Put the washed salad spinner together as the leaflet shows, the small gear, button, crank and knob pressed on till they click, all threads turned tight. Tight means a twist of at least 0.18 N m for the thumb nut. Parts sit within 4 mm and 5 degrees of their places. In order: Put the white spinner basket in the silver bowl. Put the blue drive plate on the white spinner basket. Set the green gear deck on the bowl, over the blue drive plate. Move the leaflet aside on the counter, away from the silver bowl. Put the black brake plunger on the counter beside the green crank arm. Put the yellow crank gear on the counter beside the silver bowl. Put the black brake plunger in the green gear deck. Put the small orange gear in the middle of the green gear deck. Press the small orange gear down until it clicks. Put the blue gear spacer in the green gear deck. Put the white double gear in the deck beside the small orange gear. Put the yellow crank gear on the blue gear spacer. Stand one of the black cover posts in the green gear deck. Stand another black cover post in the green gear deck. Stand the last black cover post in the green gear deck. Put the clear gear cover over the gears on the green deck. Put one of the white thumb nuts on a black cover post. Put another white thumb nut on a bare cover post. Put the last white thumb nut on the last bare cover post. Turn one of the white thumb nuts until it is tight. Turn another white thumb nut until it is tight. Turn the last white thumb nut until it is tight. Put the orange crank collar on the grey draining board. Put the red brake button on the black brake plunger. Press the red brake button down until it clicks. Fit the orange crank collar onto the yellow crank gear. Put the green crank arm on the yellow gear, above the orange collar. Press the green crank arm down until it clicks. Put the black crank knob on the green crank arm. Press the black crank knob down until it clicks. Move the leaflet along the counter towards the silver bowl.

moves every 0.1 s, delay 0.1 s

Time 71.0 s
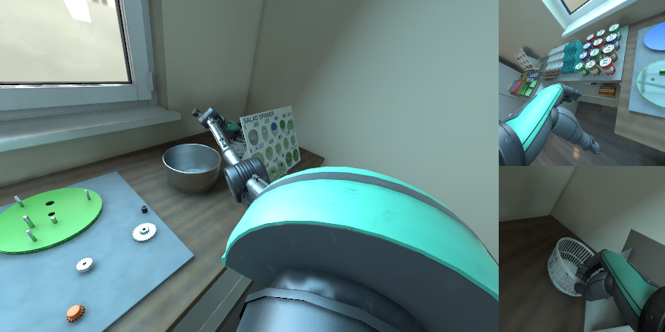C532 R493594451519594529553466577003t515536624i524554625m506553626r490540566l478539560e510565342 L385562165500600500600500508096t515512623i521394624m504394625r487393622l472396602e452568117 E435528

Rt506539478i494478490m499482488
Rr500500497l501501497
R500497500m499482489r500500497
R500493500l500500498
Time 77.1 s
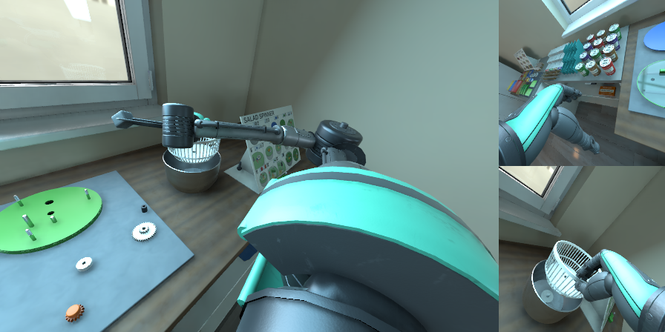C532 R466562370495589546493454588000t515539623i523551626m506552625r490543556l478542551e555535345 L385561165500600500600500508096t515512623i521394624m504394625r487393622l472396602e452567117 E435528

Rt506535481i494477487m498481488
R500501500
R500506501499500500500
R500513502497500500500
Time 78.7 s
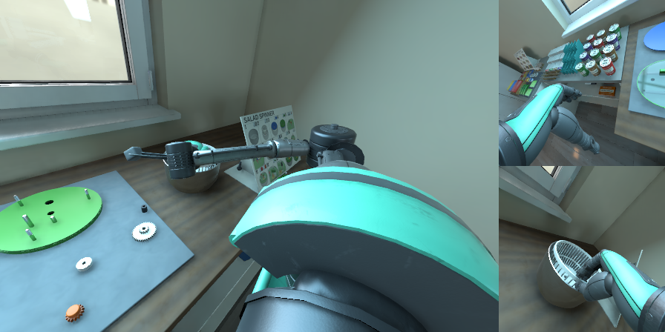C532 R466584372495591540493460591000t515539623i523551625m506552625r490543556l478542551e554537345 L385561165500600500600500508096t515512623i521394624m504394625r487393622l472396602e452567117 E435528

Rt503518493i497488495m499490495
R500499500t500499500i500499500m500499500
R500498500i500501500m500501500
Rt500498499i500501499m500501499
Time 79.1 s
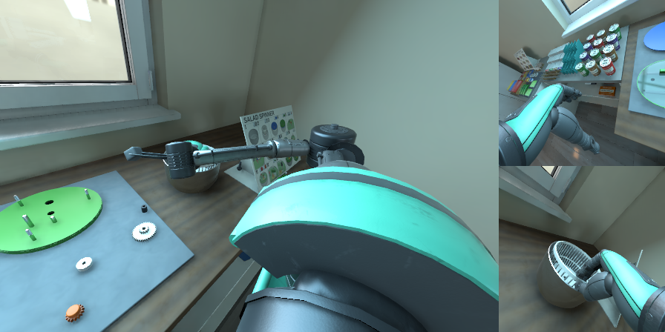C532 R466584372495592540493460591000t515539623i523552626m506553626r490543556l478542551e554537345 L385561165500600500600500508096t515512623i521394624m504394625r487393622l472396602e452567117 E435528

R500498499t500498500i499501499m500501499
Rt500497500i499502499m500502499
R500497500t500491501i501512500m500509500r500498503l501498502
Rt500488501i500514499m500512499r500497504l500499503
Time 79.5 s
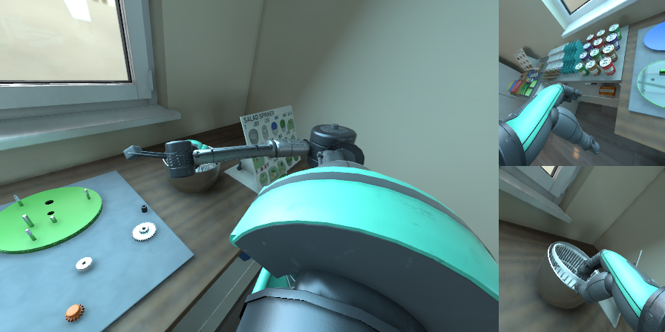C532 R466583372495591540493460591004t515536623i523554625m506556625r490543556l478542551e554537345 L385561165500600500600500508096t515512623i521394624m504394625r487393622l472396602e452567117 E435528

R501496500t500487501i501510500m500508500r500498506l501498506
R501495499t500488501i500503500l500500504
R500493499t500489502r500500502l500499502
R500490500t500497501r500500502l500500502
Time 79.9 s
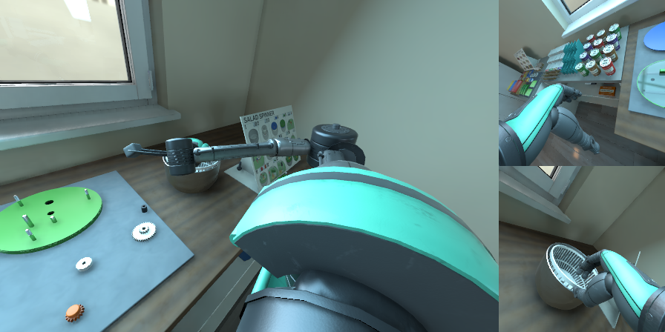C532 R466582372495591540493460591026t515525624i524567625m506566625r490541562l479540556e554537345 L385561165500600500600500508096t515512623i521394624m504394625r487393622l472396602e452567117 E435528

R500486500t500505500i500499500r500500502
R500484500t500507499
R500484500r500500502l500500501
R500486500t500503500r500500502
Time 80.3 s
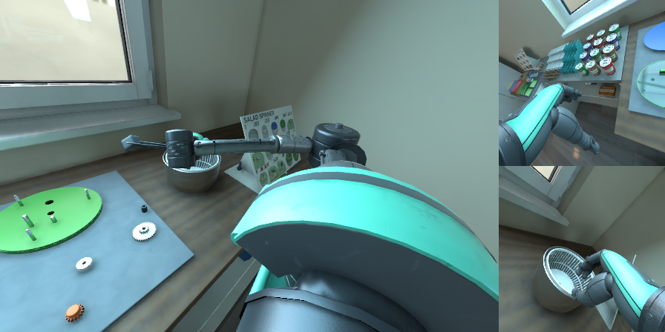C532 R466577372495591540493459591026t515525624i524565625m506566625r490541564l478540558e555536345 L385561165500600500600500508096t515512623i521394624m504394625r487393622l472396602e452567117 E435528

R500491500
Rl501499501
R500499500
hold
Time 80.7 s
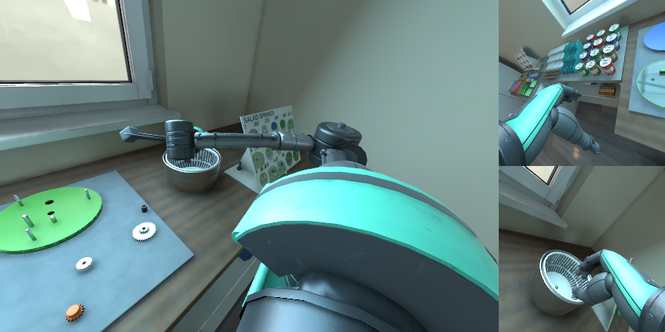C532 R466573372495591540493459591023t515528624i524565625m506566625r490540566l479539560e555536345 L385561165500600500600500508096t515512623i521394624m504394625r487393622l472396602e452567117 E435528

R500499501t500497500i500504500m500503500
R498497506499501500500t500491500i500509500m500509500
R497496512497503500500t500486500i500514500m500514500
R496497516494508500500t500483500i500517500m500517500
R496500517491512500500t500482500i500518500m500518500
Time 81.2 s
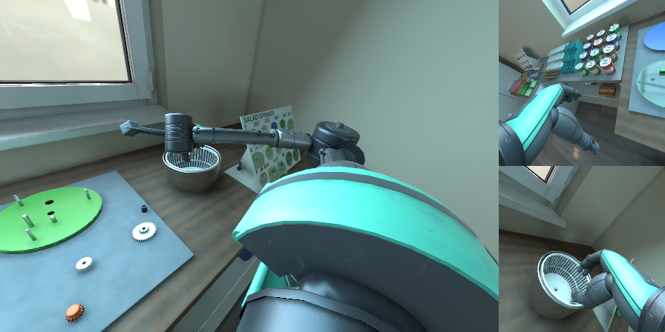C532 R465572375496593538495462592043t515518625i524576625m507576625r490540566l479539560e554536345 L385561165500600500600500508096t515512623i521394624m504394625r487393622l472396602e452567117 E435528

R496501516490513500500t500481500i500518500m500518500
R497501515490513500500t500481499i500518500m500518500
R497501513490513501500
R498502512490514501500
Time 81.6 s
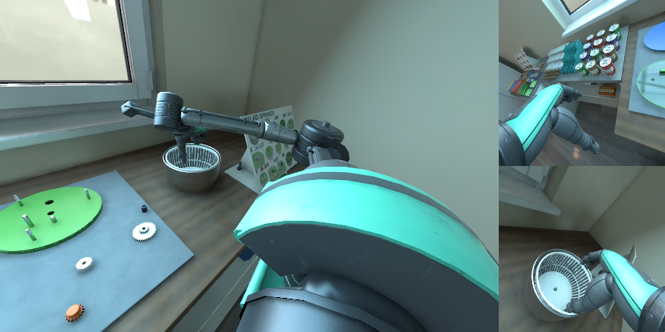C532 R464572381502597524513476596090t515495624i524600626m507599625r490540566l479539560e547537348 L385561165500600500600500508096t515512623i521394624m504394625r487393622l472396602e452567117 E435528

R498502513490514502500t500498500
R498503514490513502500
R497504515490513503500
R497505516491513503500e485498502
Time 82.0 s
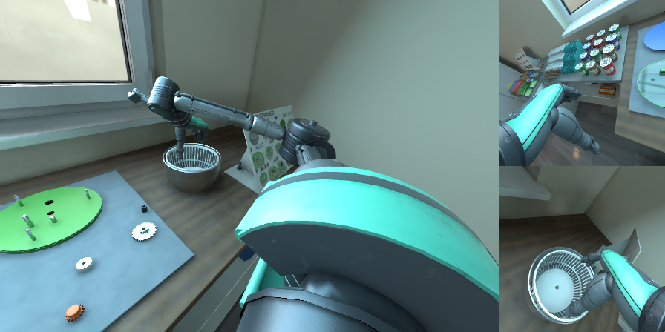C532 R463574386503600508532491594096t515491624i524603625m507602625r490540566l479539560e540538349 L385561165500600500600500508096t515512623i521394624m504394625r487393622l472396602e452567117 E435528

R498507515494509502500
R498507513497505501500
R499506507
hold
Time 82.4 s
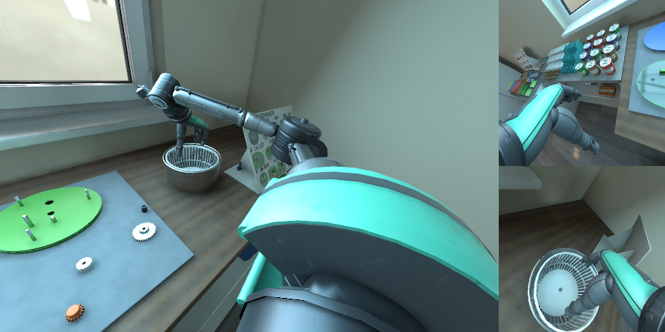C532 R462577391501600500543500590096t515491624i524603625m507602625r490540566l479539560e534538350 L385561165500600500600500508096t515512623i521394624m504394625r487393622l472396602e452567117 E435528

hold
hold
hold
R499508500
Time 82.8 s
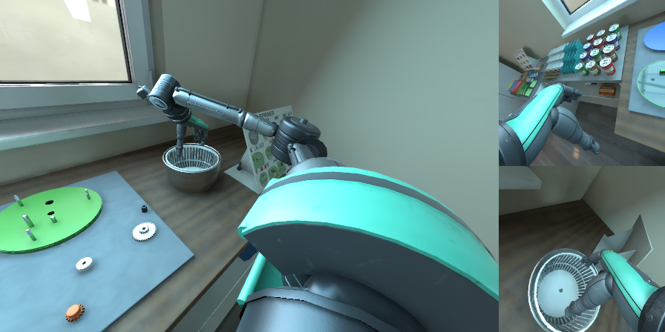C532 R462577391501600500543500590096t515491624i524603625m507602625r490540566l479539560e534538350 L385561165500600500600500508096t515512623i521394624m504394625r487393622l472396602e452567117 E435528

R499517501
R498526501
R497531501
R497535501
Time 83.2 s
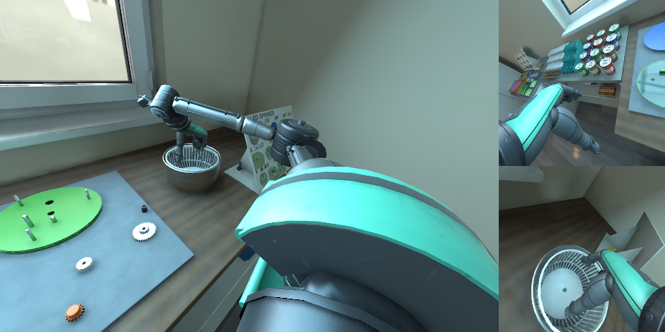C532 R461585392501600500543500590096t515491624i524603625m507602625r490540566l479539560e534540350 L385561165500600500600500508096t515512623i521394624m504394625r487393622l472396602e452567117 E435528

R498536501
R500532500
R500527500
R500519500
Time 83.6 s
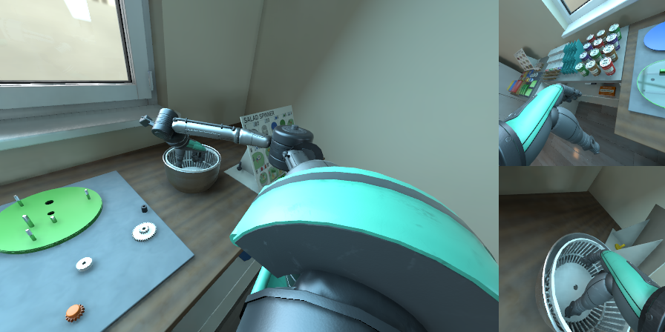C532 R460599392501600500543500590096t515491624i524603625m507602625r490540566l479539560e533543350 L385561165500600500600500508096t515512623i521394624m504394625r487393622l472396602e452567117 E435528

R500512500
R501505501
R501502502
R501500503
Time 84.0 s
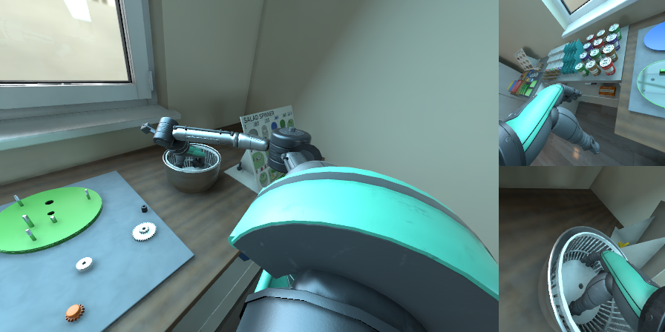C532 R460604392501600500543500590096t515491624i524603625m507602625r490540566l479539560e532545350 L385561165500600500600500508096t515512623i521394624m504394625r487393622l472396602e452567117 E435528

R500499504
R500499504
R500500503
R500500503
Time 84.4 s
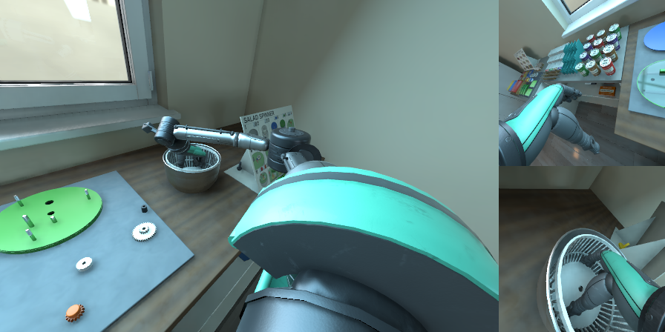C532 R460604394501600500543500590096t515491624i524602625m507602625r490540566l479539560e532545350 L385561165500600500600500508096t515512623i521394624m504394625r487393622l472396602e452567117 E435528

R500500503
R501499504
R501499504
R501499504
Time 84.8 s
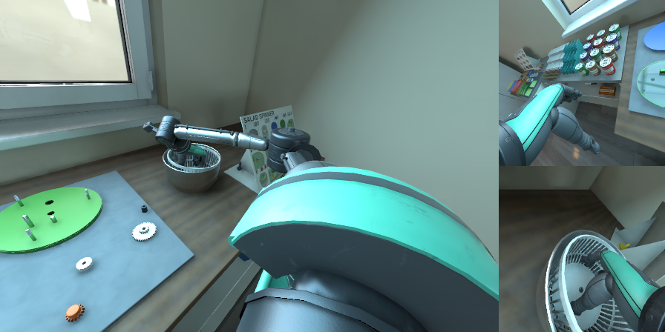C532 R460604395501600500543500590096t515491624i524602625m507602625r490540566l479539560e532545350 L385561165500600500600500508096t515512623i521394624m504394625r487393622l472396602e452567117 E435528

R500500503
R500500503
R500500503
R500500503
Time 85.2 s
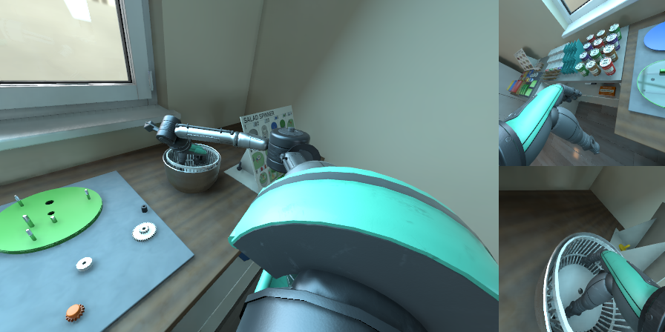C532 R460604396501600500543500590096t515491624i523601626m507602625r490540566l479539560e532545350 L385561165500600500600500508096t515512623i521394624m504394625r487393622l472396602e452567117 E435528

hold
R500501498i502503499
R500501495
Ri502503498
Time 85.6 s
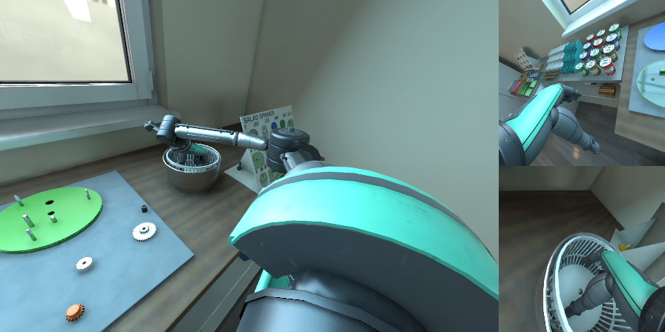C532 R460604396501600500543499590096t515491624i524602626m507602625r490540566l479539560e532545350 L385561165500600500600500508096t515512623i521394624m504394625r487393622l472396602e452567117 E435528

Ri500501499
Ri499500500
hold
hold
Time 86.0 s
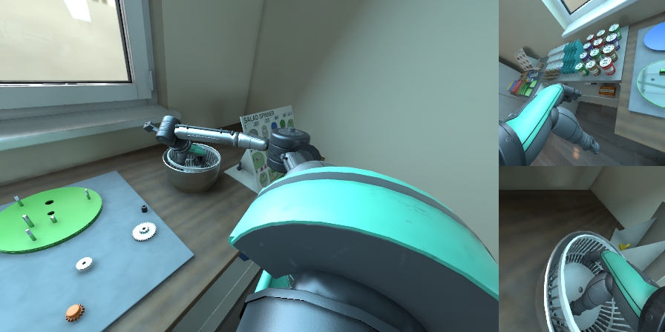C532 R460604395501600500543500590096t515491624i524603625m507602625r490540566l479539560e532545350 L385561165500600500600500508096t515512623i521394624m504394625r487393622l472396602e452567117 E435528

R499494497
R499486494
R500477491
R501472491
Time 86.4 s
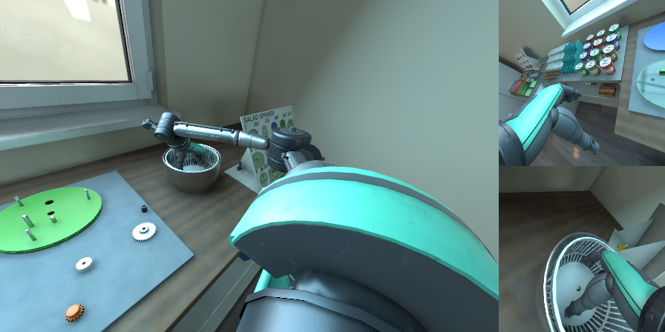C532 R460600394500600500543500590096t515491624i523603625m507602625r490540566l479539560e532544349 L385561165500600500600500508096t515512623i521394624m504394625r487393622l472396602e452567117 E435528

R501465494
R502462497e502487501
R503464499e501488501
R502469500
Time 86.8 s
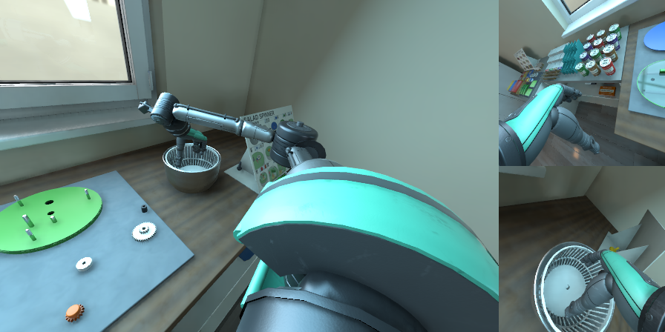C532 R461586392500600500543499590096t515491624i523603625m507602625r490540566l479539560e534541350 L385561165500600500600500508096t515512623i521394624m504394625r487393622l472396602e452567117 E435528

R502478500
R501485500
R501492500
hold
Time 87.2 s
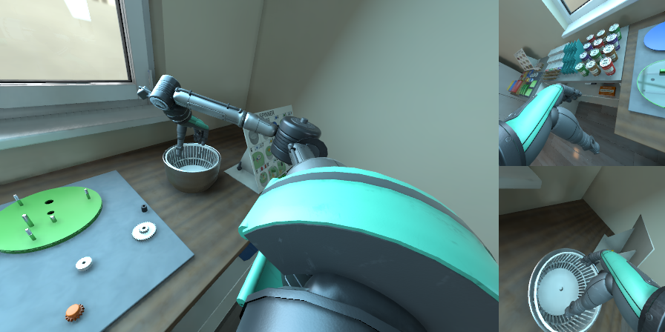C532 R462577392501600500543500590096t515491624i523603625m507602625r490540566l479539560e534538350 L385561165500600500600500508096t515512623i521394624m504394625r487393622l472396602e452567117 E435528

hold
hold
R500499501502496500500
R500498502505492500500
R501499501507488499500
